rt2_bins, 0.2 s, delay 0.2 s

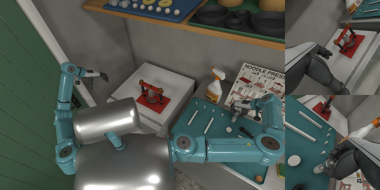R 321 -627 88, 0 0 -100, 82 57 0, 21, tips 15 26 124, 24 62 125, 6 62 125. L 552 198 271, 0 0 -100, -50 86 0, 96, tips 15 12 123, 21 -106 124, 4 -106 125. Base. Camera -199 -162 986, 65 8 -76, -5 -99 -15

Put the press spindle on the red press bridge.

0 137 142 149 128 128 130 240 128 128 128 128 128 128 128 128 128 128 128 128 128 128 128 0 128 128 128 128 128 128 128 128 128 128 128 128
